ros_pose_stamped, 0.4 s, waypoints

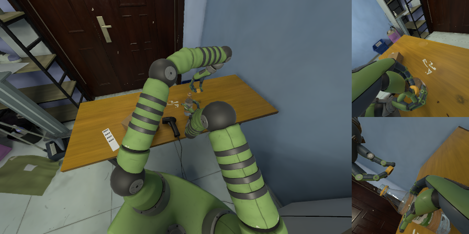R 656 227 861, 62 79 0, 79 -62 0, 64, tips 15 0 146, 23 79 144, 6 80 144. L 692 168 980, 4 -7 -100, 40 -91 8, 27, tips 14 -21 147, 23 -63 143, 6 -63 144. Camera 43 34 1473, 57 27 -77, 43 -90 0
right_pose: {position: {x: 0.6560, y: 0.2267, z: 0.8614}, orientation: {x: -0.636, y: -0.311, z: -0.635, w: 0.309}}
right_gripper: {position: 0.0639}
right_thumb: {thumb_x: 0.0148, thumb_y: 0.0004, thumb_z: 0.1459}
right_index: {index_x: 0.0231, index_y: 0.0791, index_z: 0.1439}
right_middle: {middle_x: 0.0061, middle_y: 0.0796, middle_z: 0.1439}
left_pose: {position: {x: 0.6919, y: 0.1677, z: 0.9798}, orientation: {x: 0.978, y: 0.205, z: 0.010, w: 0.039}}
left_gripper: {position: 0.0265}
left_thumb: {thumb_x: 0.0143, thumb_y: -0.0212, thumb_z: 0.1474}
left_index: {index_x: 0.0228, index_y: -0.0627, index_z: 0.1435}
left_middle: {middle_x: 0.0058, middle_y: -0.0628, middle_z: 0.1438}

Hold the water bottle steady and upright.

right_pose: {position: {x: 0.6561, y: 0.2270, z: 0.8612}, orientation: {x: -0.637, y: -0.311, z: -0.634, w: 0.309}}
right_gripper: {position: 0.0495}
right_thumb: {thumb_x: 0.0154, thumb_y: 0.0132, thumb_z: 0.1478}
right_index: {index_x: 0.0221, index_y: 0.0667, index_z: 0.1412}
right_middle: {middle_x: 0.0060, middle_y: 0.0728, middle_z: 0.1417}
left_pose: {position: {x: 0.6611, y: 0.2150, z: 0.9899}, orientation: {x: 0.947, y: 0.319, z: 0.010, w: 0.038}}
left_gripper: {position: 0.0121}
left_thumb: {thumb_x: 0.0163, thumb_y: -0.0367, thumb_z: 0.1474}
left_index: {index_x: 0.0220, index_y: -0.0533, index_z: 0.1405}
left_middle: {middle_x: 0.0058, middle_y: -0.0567, middle_z: 0.1413}
